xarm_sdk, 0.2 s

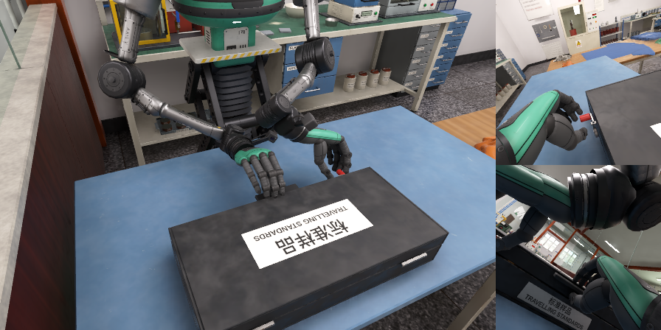R 514 -111 79, 86 -1 -51, 51 0 86, 20, tips 14 29 125, 21 64 125, 4 65 125, -13 65 121, -27 67 109. L 493 65 64, 41 17 -90, 9 -98 -15, 23, tips 15 -29 124, 21 -71 126, 4 -64 125, -13 -65 122, -28 -68 110. Base. Camera 953 -377 546, -72 33 -61, 41 91 1
right.set_servo_cartesian([513.5, -111.4, 79.0, 120.6, 0.2, 89.4])
right.set_gripper_position(179)
right.move_thumb(14.4, 29.4, 124.7)
right.move_index(21.3, 64.4, 125.5)
right.move_middle(4.0, 64.9, 125.4)
right.move_ring(-12.7, 64.8, 121.3)
right.move_little(-27.1, 66.5, 109.0)
left.set_servo_cartesian([493.1, 64.9, 63.8, -170.6, -24.7, 1.4])
left.set_gripper_position(208)
left.move_thumb(14.9, -29.3, 123.6)
left.move_index(20.7, -71.3, 125.6)
left.move_middle(3.7, -64.3, 124.5)
left.move_ring(-12.7, -64.6, 122.5)
left.move_little(-28.2, -67.8, 109.7)
base.move(0.0, 0.0, 0.0)

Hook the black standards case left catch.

right.set_servo_cartesian([513.0, -111.1, 76.1, 121.0, 0.2, 89.4])
right.set_gripper_position(47)
right.move_thumb(14.6, 29.6, 124.7)
right.move_index(21.1, 61.0, 124.6)
right.move_middle(3.2, 59.8, 123.4)
right.move_ring(-12.7, 64.7, 121.3)
right.move_little(-27.2, 66.5, 109.0)
left.set_servo_cartesian([476.8, 71.8, 71.5, -172.6, -24.9, 2.7])
left.set_gripper_position(246)
left.move_thumb(14.9, -25.3, 124.6)
left.move_index(20.7, -68.3, 125.6)
left.move_middle(3.7, -67.9, 124.7)
left.move_ring(-12.7, -68.6, 121.5)
left.move_little(-27.1, -70.8, 108.7)
base.move(0.0, 0.2, 0.0)
